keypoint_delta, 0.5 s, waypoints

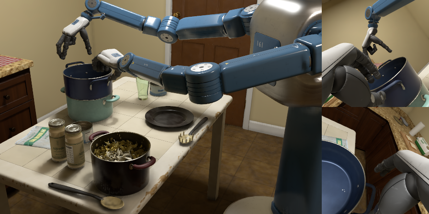R -453 539 1909, -3 100 1, -80 -2 -60, 136, tips 21 -13 176, 34 146 178, 9 146 178, -14 57 94, -31 56 84. L -247 559 1650, -39 77 51, 46 64 -61, 34, tips 21 -39 176, 30 -94 178, 6 -94 178, -17 -95 172, -39 -97 155. Camera 848, 0 41 91, 100 -1 0

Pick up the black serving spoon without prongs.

R510500450479499484520501515t500516501i500487500m500487500r500500500l501500500 L520490460502503497498497502t500501500i500500500m500500500r500500500l500500500
